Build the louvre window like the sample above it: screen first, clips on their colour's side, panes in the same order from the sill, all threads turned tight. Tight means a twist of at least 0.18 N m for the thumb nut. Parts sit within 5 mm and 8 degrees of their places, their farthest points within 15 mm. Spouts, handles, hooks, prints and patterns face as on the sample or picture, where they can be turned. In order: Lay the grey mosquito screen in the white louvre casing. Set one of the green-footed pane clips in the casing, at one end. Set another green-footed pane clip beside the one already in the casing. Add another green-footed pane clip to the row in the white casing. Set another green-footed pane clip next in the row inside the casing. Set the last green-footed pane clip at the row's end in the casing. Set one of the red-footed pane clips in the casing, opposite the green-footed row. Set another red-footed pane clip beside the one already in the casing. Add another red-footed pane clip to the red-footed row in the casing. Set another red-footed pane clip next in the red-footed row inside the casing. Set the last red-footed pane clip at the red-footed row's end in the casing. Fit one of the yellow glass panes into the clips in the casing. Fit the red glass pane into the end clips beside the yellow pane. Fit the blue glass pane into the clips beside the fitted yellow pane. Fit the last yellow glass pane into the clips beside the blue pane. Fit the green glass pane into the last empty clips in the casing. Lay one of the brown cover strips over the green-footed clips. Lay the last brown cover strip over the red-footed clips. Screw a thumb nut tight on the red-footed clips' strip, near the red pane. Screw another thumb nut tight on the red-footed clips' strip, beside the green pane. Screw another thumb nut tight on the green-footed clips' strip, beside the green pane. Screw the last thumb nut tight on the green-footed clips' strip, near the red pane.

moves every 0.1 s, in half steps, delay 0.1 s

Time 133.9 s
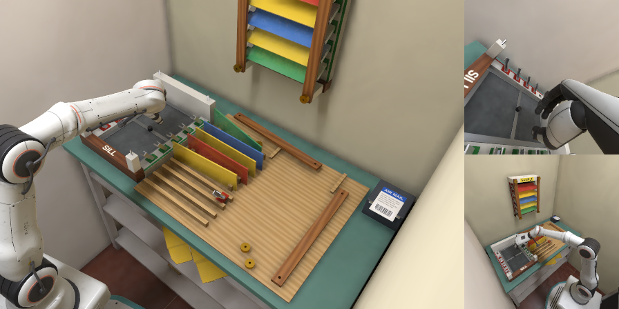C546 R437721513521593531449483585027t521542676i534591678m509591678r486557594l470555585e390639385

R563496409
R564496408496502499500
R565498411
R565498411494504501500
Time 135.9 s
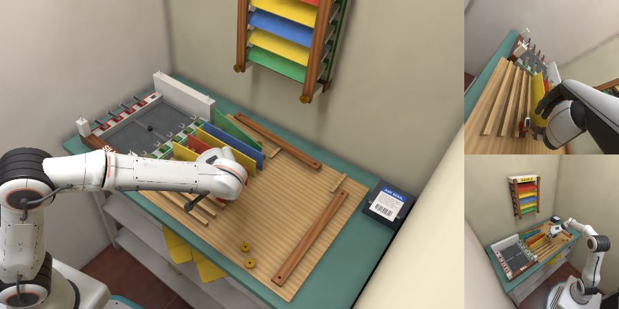C546 R493726440522594526454487588028t521542676i534591678m509591678r486557594l470555585e404639369

hold
hold
hold
R497500500
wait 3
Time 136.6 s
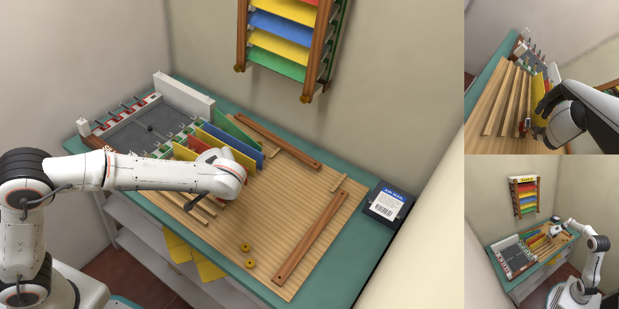C546 R493727440523594526454487588028t521542676i534591678m509591678r486557594l470555585e404639369

R498512499500496500500
R501526498500494500500
R501536498
R498534499500498500500
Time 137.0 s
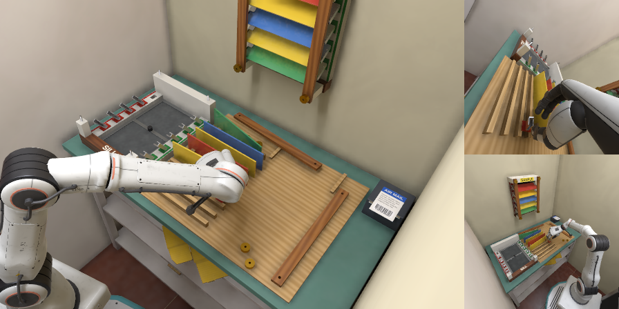C546 R493731440522594526451487586028t521542676i534591678m509591678r486557594l470555585e405640370

R498526499
R498516499
R497508500
hold
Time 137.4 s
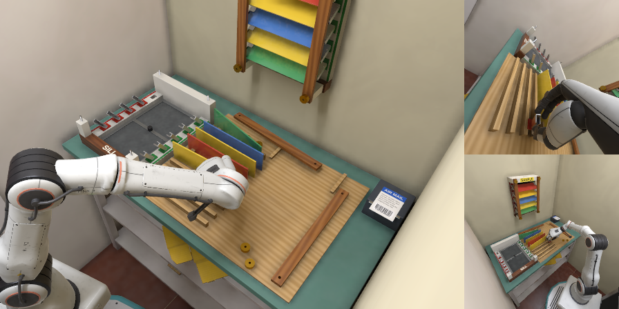C546 R493736440521594526451487586028t521542676i534591678m509591678r486557594l470555585e408641370

hold
Rt500502500i500497500m500497500
Rt500508500i500491500m500492500
Rt500502500i500498500m500499500
Rt501505499i499498499m500498499r500501499l500500499
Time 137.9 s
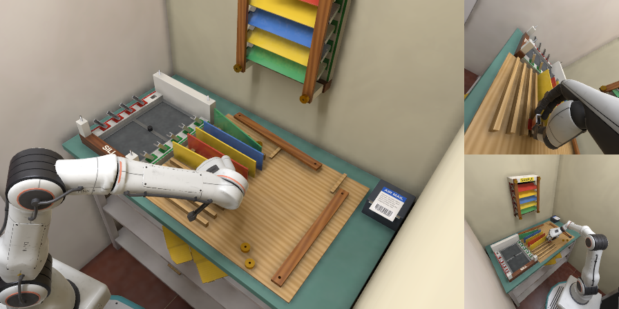C546 R493736440522594526451487586022t521545676i534587678m509587678r486557594l470555585e408641370

Rt501510497i499496498m500496498r500500496l500500496
Rt501515496i499492498m500492497l501501496
Ri499492498r500500496l501501496
Rt502510497r500500496l501501496
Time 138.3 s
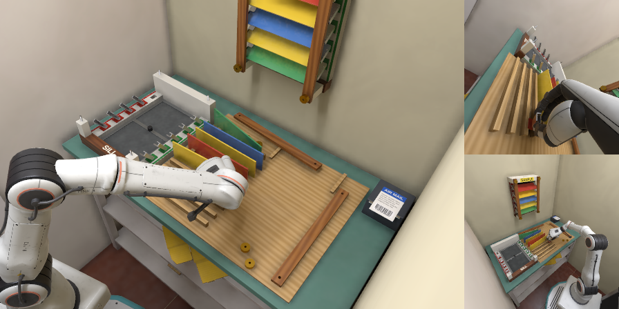C546 R493736440522594526451487586012t521551675i534586678m509582676r486557590l470556581e408641370

Ri498490497m500499500r500500496
Rr500501496l500501497
Rr500501496l500501497
R498496499
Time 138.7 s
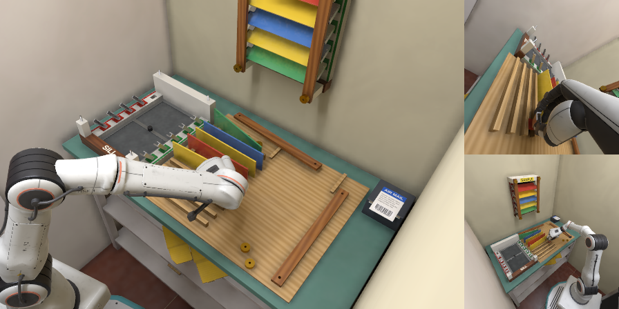C546 R493736440522594526451487586010t520552675i534586678m509579675r486557585l470557577e408641370

R498478499t503509498i498490497r499501496l500501497
R497458500
R483446512
R466446529t503510497i498489497m500499500r500502499l500501499
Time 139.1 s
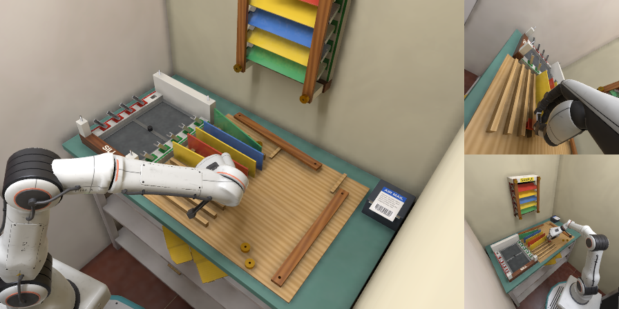C546 R492730440522594527451487586010t521552675i534586678m509579675r486558581l469559573e405640370

R445446546
R433450557502500501500
R426454566t503511497m500499500r499502499
R426460569502498501500
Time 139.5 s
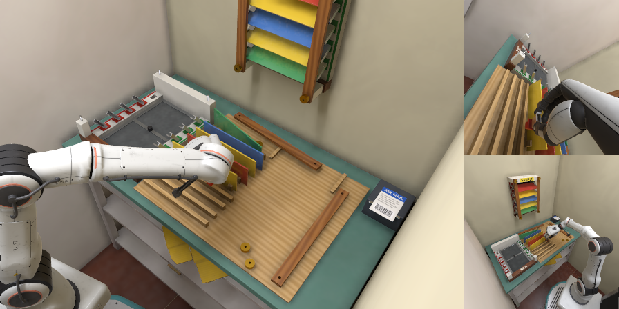C546 R482720450522594527451487586009t521552675i534586678m509578675r486560580l469559573e396637369

R428464570
R428470573
R428474576504498501500t504511497i498488496
R430476580
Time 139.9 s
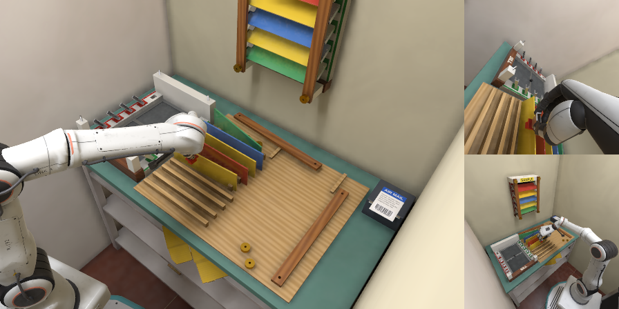C546 R463712467521594527451487586009t521552676i534586678m509577675r485561580l469560572e386635368

R433482582
R434486585
R438490586504498501500
R439492587
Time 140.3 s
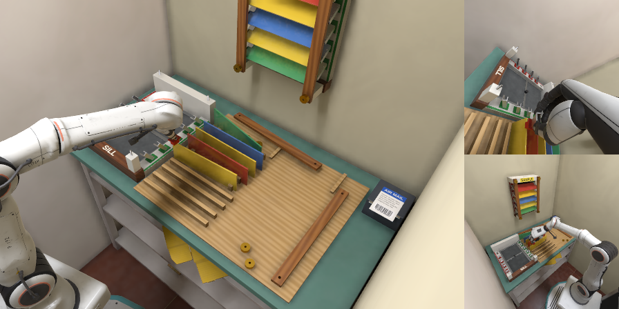C546 R448709486521594527450486585009t521552676i535586678m509577675r485561580l469560572e385635371

R443496590
R447500591504500501500
R450504596506498502500
R453508596
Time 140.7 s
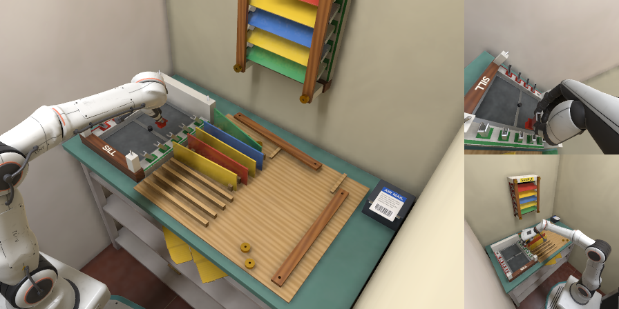C546 R436708506520594528450485585009t521552676i535586678m509577675r485561580l469560572e387637379

R456512596
R460514597506500499500
R465516600
R468518600506498499500
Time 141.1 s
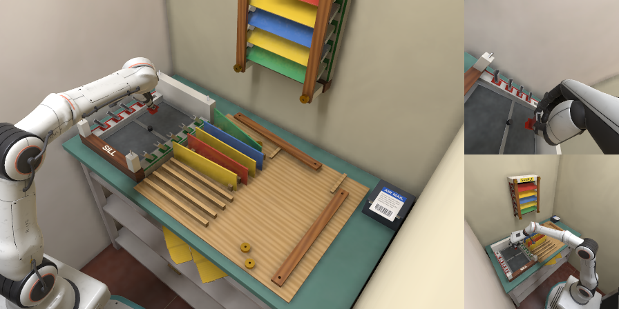C546 R427710525519594529449484585009t521552676i535586678m509577675r485561580l469560572e390640389

R471522603
R477526602
R481528600
R483530600506498502500
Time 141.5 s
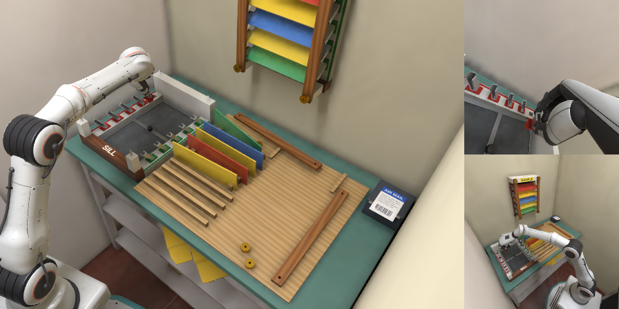C546 R419716550519594530449483584009t521552676i535586678m509577675r485561580l469560572e393652411

R489530589
R496530574506500499500
R500530554t505511497i497487496
R502532532
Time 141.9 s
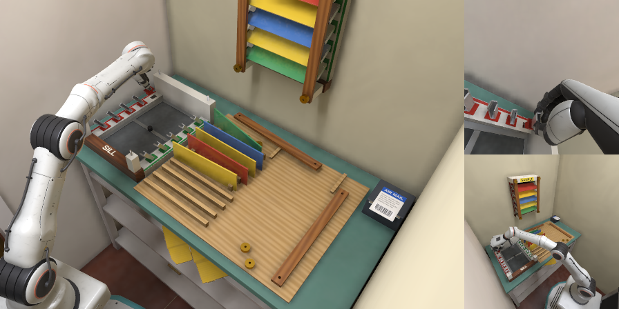C546 R416722567518594531448482584009t521552676i535586678m509577675r485561580l469560572e395663423

R504528514
R505522504
R504510498
R503502497
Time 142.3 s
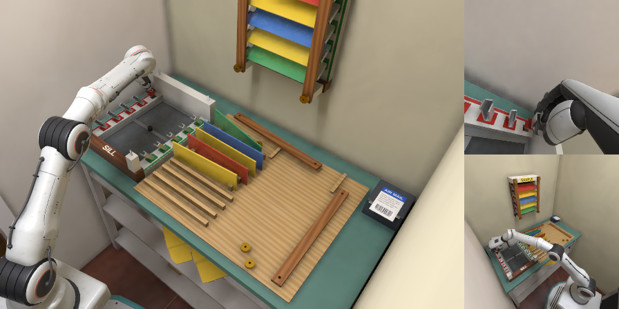C546 R416728572518593532448481584009t522551676i534586678m509577675r485561580l469560572e396668427

hold
R501498498
hold
hold
hold
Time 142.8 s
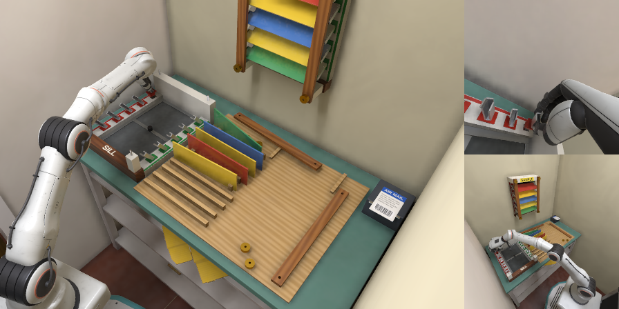C546 R416728572518593532448481584009t522551676i534586678m509577675r485561580l469560572e396668427

hold
R503496497
R504496495
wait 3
R502504501498498499500
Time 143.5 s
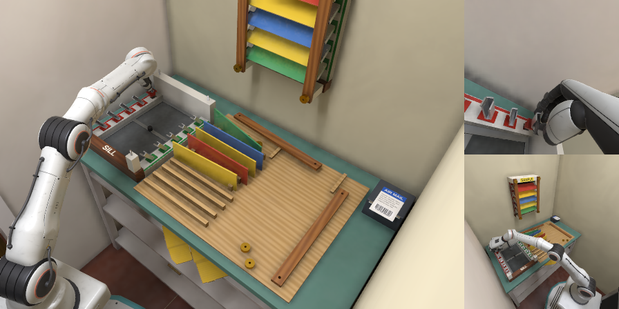C546 R417728572518593532448481584009t522551676i534586678m509577675r485561580l469560572e396668427

R503510503497498497500
R505512504
R502506504
R502502504
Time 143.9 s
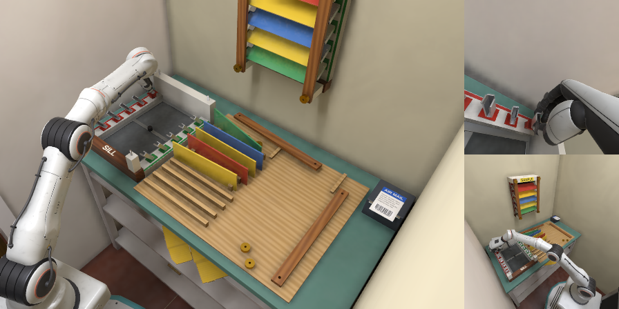C546 R417730573519593531447483583009t522551676i534586678m509577675r485561580l469560572e397670429

R502504501
R501508498
R501512496
R499516494
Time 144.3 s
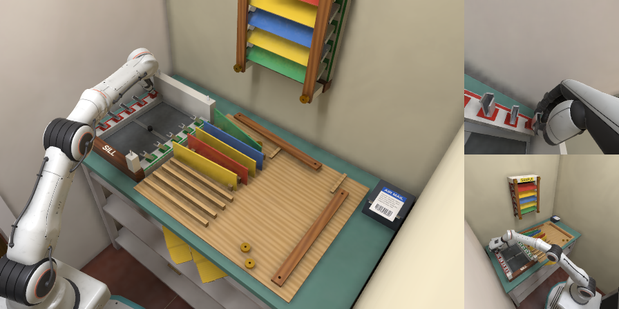C546 R418732574519593531448483583009t522551676i534586678m509577675r485561580l469560572e397671430

R501520496
hold
R500504497
R500498497
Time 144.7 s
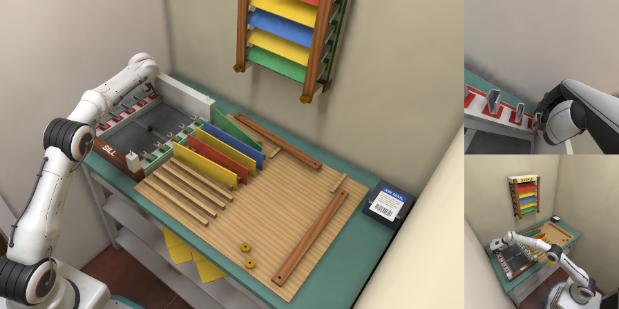C546 R418736573519593531447483583009t522551676i534586678m509577675r485561580l469560572e397671430

Rt503511497
Rt502509498i498490497
Rt501503499i499497499
Rt501500500i500501500m500501500
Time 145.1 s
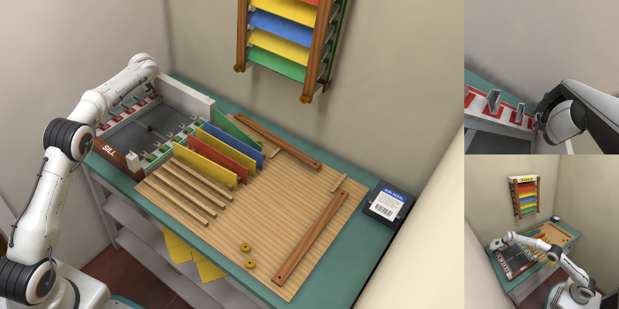C546 R417736573519593531447483583010t522551676i534585678m509577675r485561580l469560572e397671430

Rt500499500i500502500m500502500
Rt500498500i500502500m500503500
Rt501497500i500502500m500503500
Rt501495500i500504500m500507501r500499502l500499502
Rt500495500i500503500m500508502r500500505l500500504
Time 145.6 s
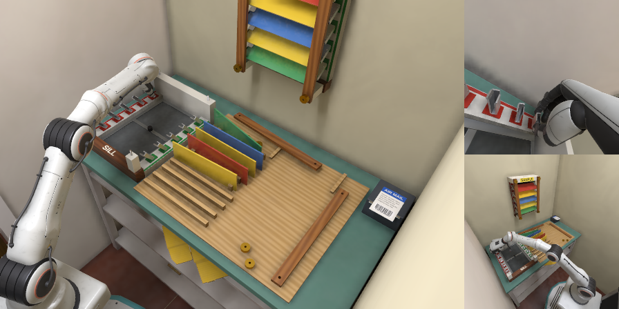C546 R418736573519593531448483583015t522548676i534589679m509580675r485561580l469560572e397671430

Ri500501499m500507502r500498505l500498505
Rt499498500r501495506l502497508
Ri500499500m500502501r500497506
Rm500502501r500498505l501499505
